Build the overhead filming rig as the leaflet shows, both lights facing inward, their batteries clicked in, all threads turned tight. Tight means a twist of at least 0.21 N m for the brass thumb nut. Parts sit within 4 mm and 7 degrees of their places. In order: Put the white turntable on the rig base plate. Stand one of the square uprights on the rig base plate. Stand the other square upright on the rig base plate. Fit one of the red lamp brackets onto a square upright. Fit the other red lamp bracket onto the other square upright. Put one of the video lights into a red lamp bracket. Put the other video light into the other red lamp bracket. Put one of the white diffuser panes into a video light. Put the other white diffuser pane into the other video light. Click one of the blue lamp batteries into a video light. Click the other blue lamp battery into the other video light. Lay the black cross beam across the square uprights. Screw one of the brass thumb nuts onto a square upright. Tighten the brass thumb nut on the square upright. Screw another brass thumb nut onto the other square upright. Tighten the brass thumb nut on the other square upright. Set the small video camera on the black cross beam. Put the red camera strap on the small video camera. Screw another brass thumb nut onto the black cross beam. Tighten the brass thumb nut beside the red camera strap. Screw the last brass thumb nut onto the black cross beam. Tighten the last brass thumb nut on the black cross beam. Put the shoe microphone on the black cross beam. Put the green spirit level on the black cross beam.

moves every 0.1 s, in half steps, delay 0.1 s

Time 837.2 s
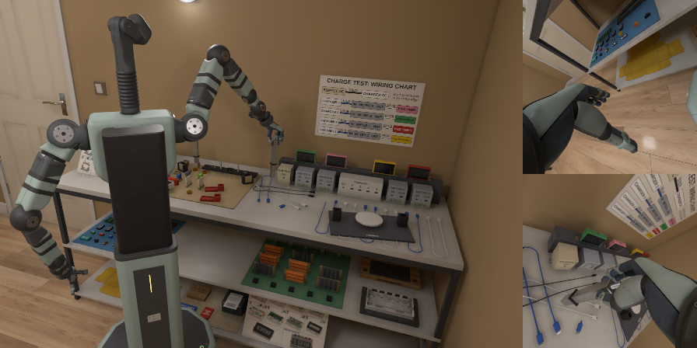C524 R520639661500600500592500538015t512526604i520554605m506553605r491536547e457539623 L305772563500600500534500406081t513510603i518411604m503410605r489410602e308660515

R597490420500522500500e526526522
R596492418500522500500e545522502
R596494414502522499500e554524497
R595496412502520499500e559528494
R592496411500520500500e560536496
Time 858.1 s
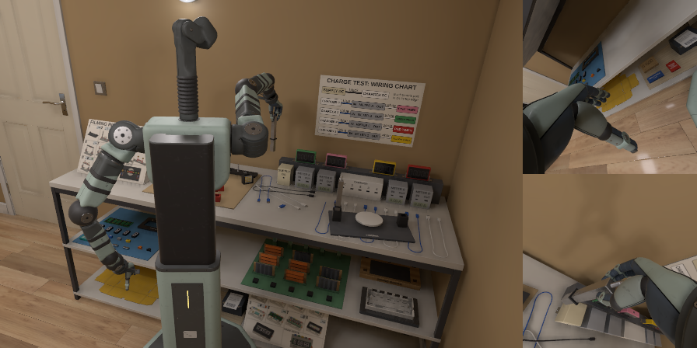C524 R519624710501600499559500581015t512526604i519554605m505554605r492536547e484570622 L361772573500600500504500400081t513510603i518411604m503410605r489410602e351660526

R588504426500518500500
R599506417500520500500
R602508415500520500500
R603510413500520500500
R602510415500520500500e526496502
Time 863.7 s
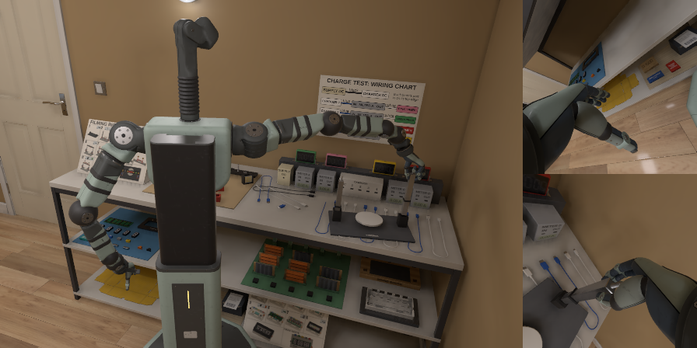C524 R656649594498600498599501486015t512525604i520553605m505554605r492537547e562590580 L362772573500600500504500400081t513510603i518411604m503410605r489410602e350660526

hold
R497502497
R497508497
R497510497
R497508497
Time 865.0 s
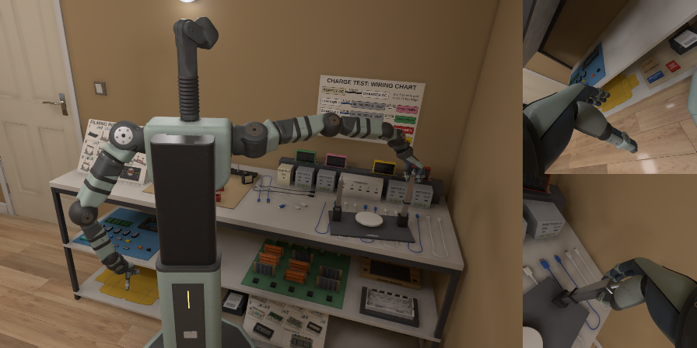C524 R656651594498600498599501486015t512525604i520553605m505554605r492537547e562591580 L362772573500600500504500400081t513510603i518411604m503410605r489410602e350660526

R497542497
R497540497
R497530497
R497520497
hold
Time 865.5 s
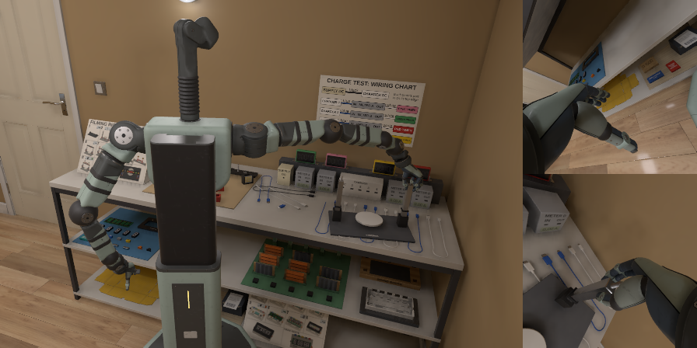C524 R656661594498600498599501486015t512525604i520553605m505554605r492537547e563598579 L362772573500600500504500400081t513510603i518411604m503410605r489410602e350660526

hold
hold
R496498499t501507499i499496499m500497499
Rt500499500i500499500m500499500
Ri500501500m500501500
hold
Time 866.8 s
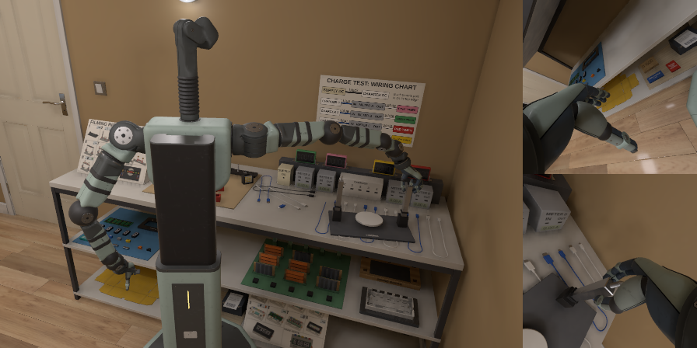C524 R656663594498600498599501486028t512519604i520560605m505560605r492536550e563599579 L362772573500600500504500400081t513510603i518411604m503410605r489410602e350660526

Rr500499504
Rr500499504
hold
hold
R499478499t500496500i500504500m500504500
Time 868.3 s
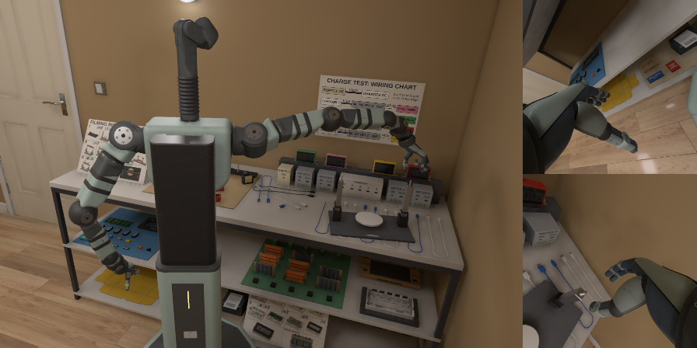C524 R656639594498600498599501486051t513508604i520571605m505572605r492534556e562586578 L362772573500600500504500400081t513510603i518411604m503410605r489410602e350660526

hold
hold
B502506500
B506516500
R492494500 B511528500
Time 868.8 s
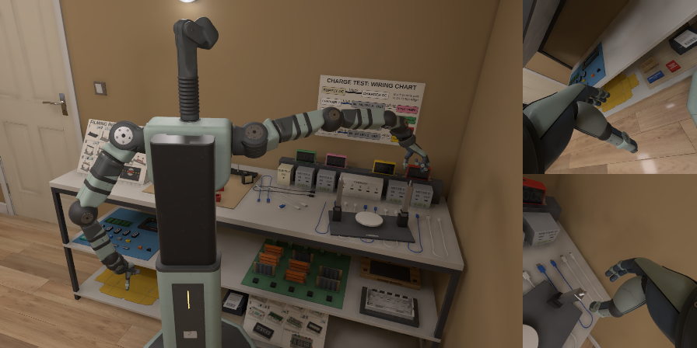C524 R656639594498600498599502486051t513508604i520571605m505572605r492534556e561586578 L361771573500600500504500400081t513510603i518411604m503410605r489410602e350660526

B515539499
B518549499
B521555499
B522559500
B523561500
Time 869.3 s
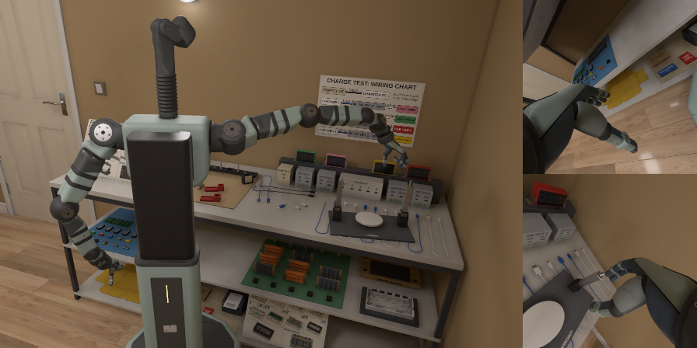C524 R633638601499600498599501486051t513508604i520571605m505572605r492534556e539585586 L339772580500600500504500400081t513510603i518411604m503410605r489410602e328660533

B523561499
B522559499
B520554499
B517546500
B514536500
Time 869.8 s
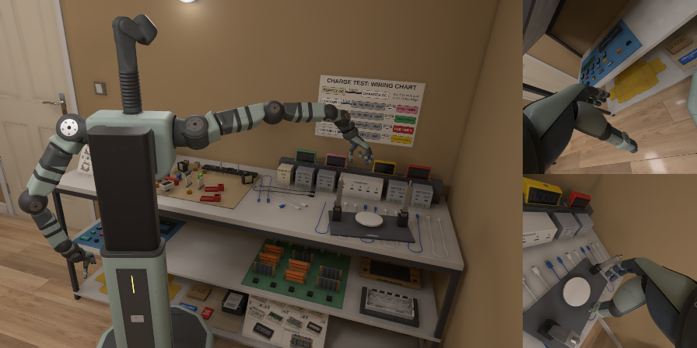C524 R601638611499600498599501486051t513508604i520571605m505572605r492534556e508586596 L307772591500600500504500400081t513510603i518411604m503410605r489410602e296660544

B510525500
B505514499
hold
hold
hold
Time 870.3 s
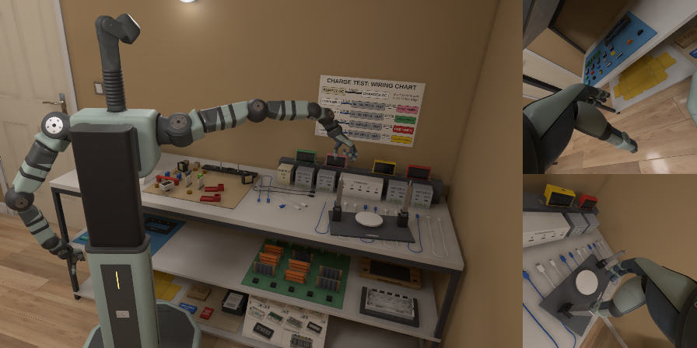C524 R589638615499600498599501485051t513508604i520571605m505572605r492534556e496586599 L295772595501600500504500400081t513510603i518411604m503410605r489410602e284660548

hold
hold
hold
hold
hold
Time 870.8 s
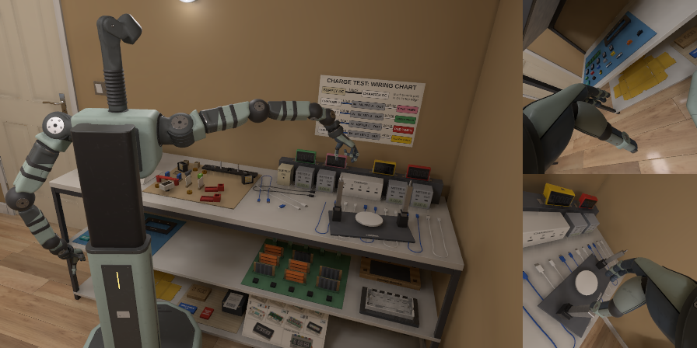C524 R590638615499600498599501486051t513508604i520571605m505572605r492534556e496585599 L296772595500600500504500400081t513510603i518411604m503410605r489410602e284660548

hold
hold
R473504508500508500500
R447512519500518500500
R416518532500526500500
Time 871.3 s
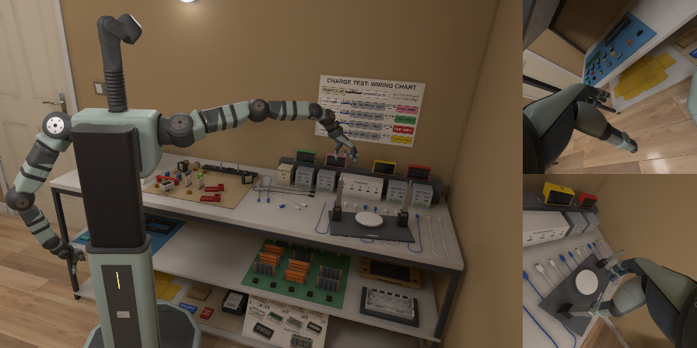C524 R589639615498600498599502483051t513508604i520571605m505572605r492534556e494584602 L296771595500600500504500400081t513510603i518411604m503410605r489410602e284660548

R394528538500532500500
R381536540500532500500e404480607
R378538537500532500500e405492592
R378538537500532500500
R380538539499532501500
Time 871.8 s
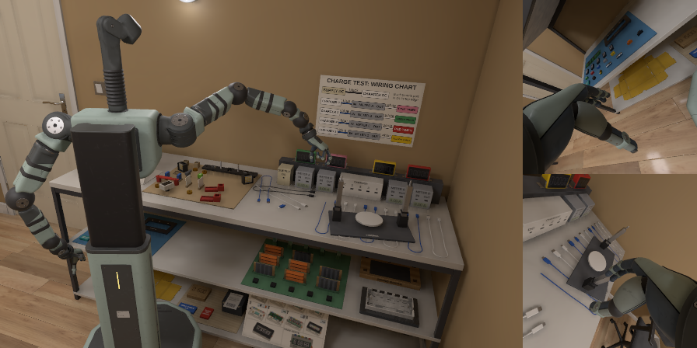C524 R562647625499600499591501458051t513508604i520571605m505572605r492534556e471575630 L296772595500600500504500400081t513510603i518411604m503410605r489410602e284660548

R378538540499530501500
R381536540499530501500
R381534540500530500500e419500532
R380534542501530501500e423500524
R380534542501528501500
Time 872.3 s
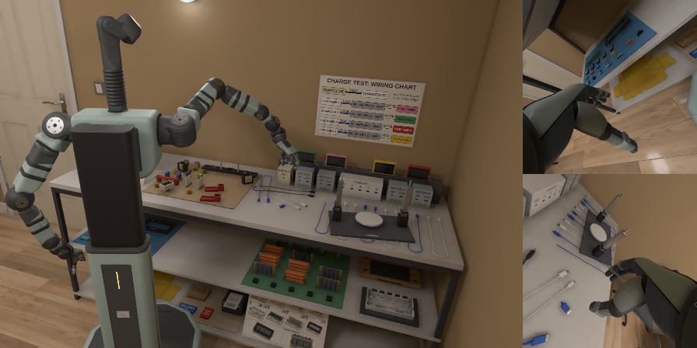C524 R530657637499600500576500434051t513508604i520571605m505572605r492534556e448574642 L296772595500600500504500400081t513510603i518411604m503410605r489410602e284660548

R383534541500528500500
R381534543499530501500
R381534543499530501500
R383534541500530500500
R383534541500530500500
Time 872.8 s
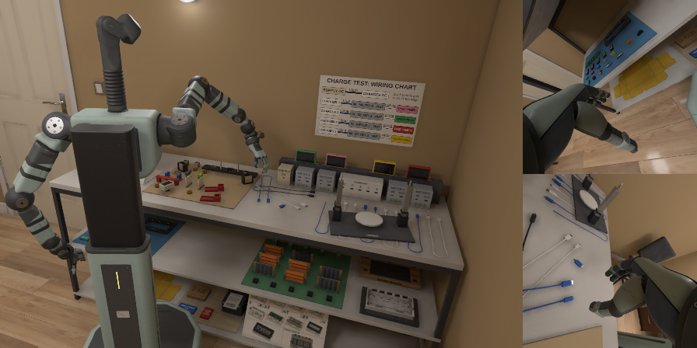C524 R498667648499600500555500417051t513508604i520571605m505572605r492534556e432573645 L296772595500600500504500400081t513510603i518411604m503410605r489410602e284660548

R383534541500530500500
R383536541501530501500
R384538543501530501500
R387542543500530500500
R393548540500530500500e518538513
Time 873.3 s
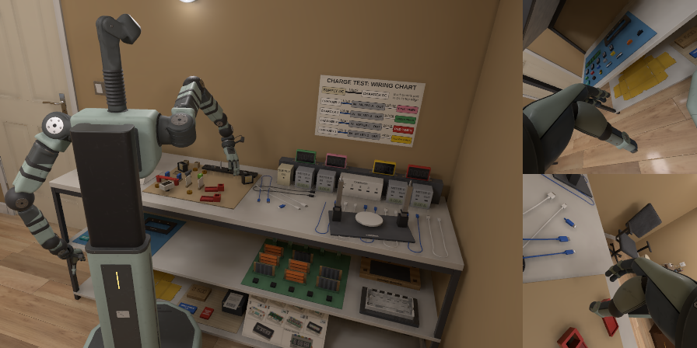C524 R467676660500600500531500405051t513508604i520571605m505572605r492534556e428574646 L295772595500600500504500400081t513510603i518411604m503410605r489410602e284660548

R404552534501528501500e526546513
R427548526501520501500e519550512
R451542518500510500500e503550511
R473534508e498540509
R487528502e500532506
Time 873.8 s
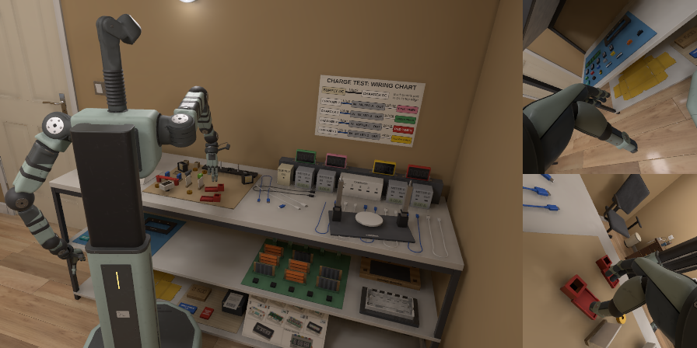C524 R445689669501600500511500401051t513508604i520571605m505572605r492534556e431586649 L296772595500600500504500400081t513510603i518411604m503410605r489410602e284660548

R496516499501500501500e503518503
hold
hold
R501498499
hold
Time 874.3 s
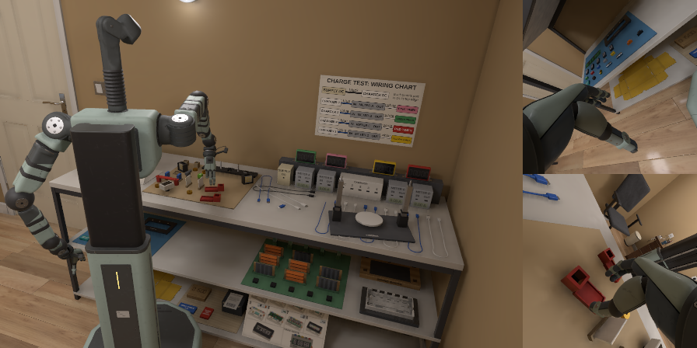C524 R443693669500600500510500401051t513508604i520571605m505572605r492534556e432589649 L295772595500600500504500400081t513510603i518411604m503410605r489410602e284660548

hold
R504500498
hold
R504500498
hold
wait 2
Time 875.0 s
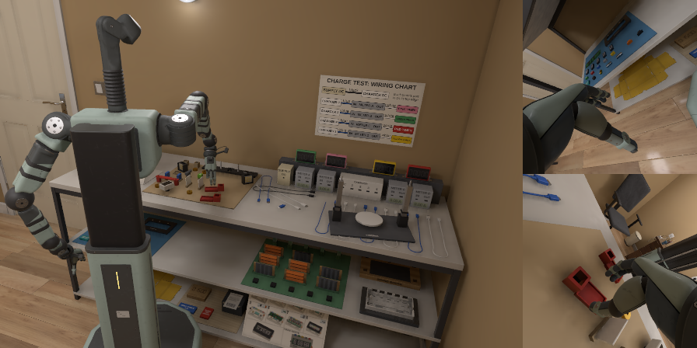C524 R444693669500600500510500401051t513508604i520571605m505572605r492534556e432590649 L295772595500600500504500400081t513510603i518411604m503410605r489410602e284660548

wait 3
R499514499
R497528500500498500500
R497536500
R500536500
R500532500
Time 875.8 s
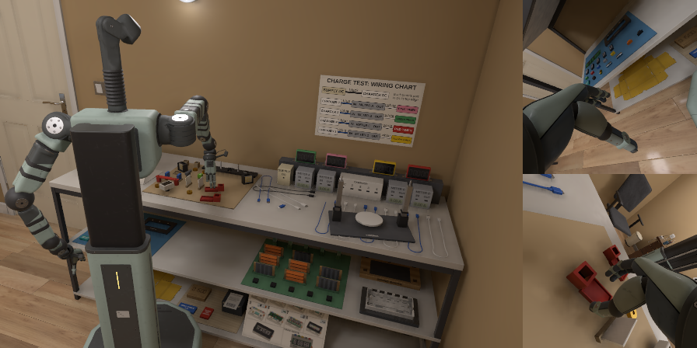C524 R443700669500600500511500401051t513508604i520571605m505572605r492534556e431596650 L295772595500600500504500400081t513510603i518411604m503410605r489410602e284660548

R501526499
R500514497
hold
R500500497
hold
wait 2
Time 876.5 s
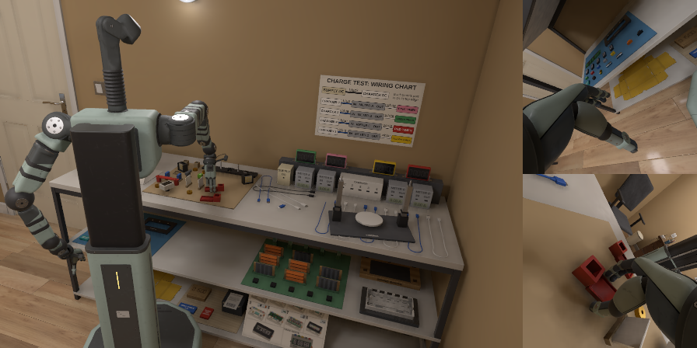C524 R443704669500600500511500401051t513508604i520571605m505572605r492534556e431600650 L295772595500600500504500400081t513510603i518411604m503410605r489410602e284660548

Rt500505500i500495500m500497500
Rt500508500i500492500m500493500
Rt500511500i500489500m500490500
Rt500505500i500495500
Rt500498500i500501500m500495500
Rt500503500i499499500m500499500
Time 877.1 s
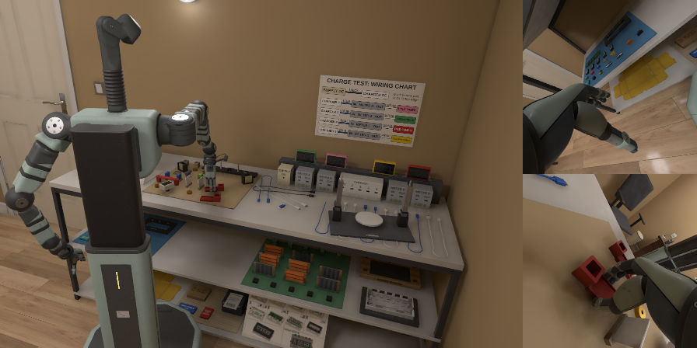C524 R443704669500600500511500401036t513514604i520563605m505563606r492534556e431600650 L295772595500600500504500400081t513510603i518411604m503410605r489410602e284660548

Rt501512498i499495499m500496498r500500498
Rt501520496i499491499m500493498
Rt501520495i499491498m500491497r500500497
Rt502520495i499489498m500490497
Rr500500498
Rr500500498
Rm499490497r500500498
R503488497500498500500
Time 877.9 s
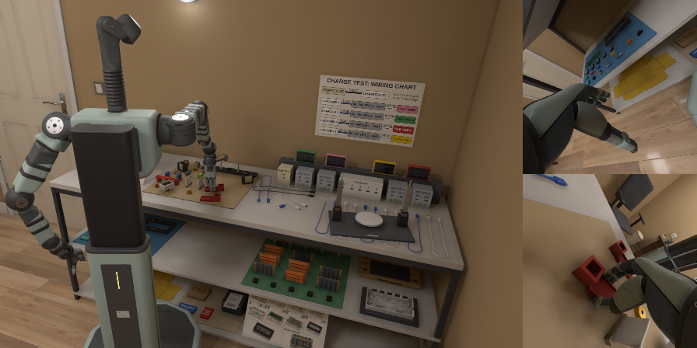C524 R443704669500600500511500401033t513517604i520562605m506562605r492534551e431600650 L295772595500600500504500400081t513510603i518411604m503410605r489410602e284660548

R508470494500496500500r500500498
R525450485500490500500
R551436471500482500500
R576430459500478500500r500501498
R594434448500478500500
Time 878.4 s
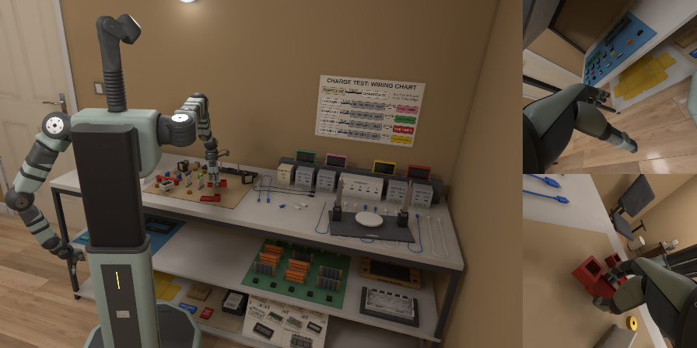C524 R448695667500600500519500402033t513517604i520562605m505562605r492534549e432589649 L295772595500600500504500400081t513510603i518411604m503410605r489410602e284660548

R601440444500478500500
R602446442500476500500
R605448442499476499500r500501499
R607450441499478499500
R605452439500478500500
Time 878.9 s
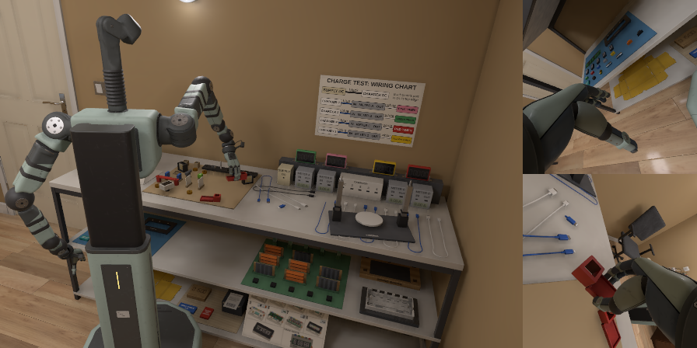C524 R474679652500600500539500408033t513517604i520562605m505562605r492535547e437572644 L296772595500600500504500400081t513510603i518411604m503410605r489410602e284660548

R605454439500478500500
R607456441500478497500
R607456441500476497500
R607456441500476500500
R605456439500476500500
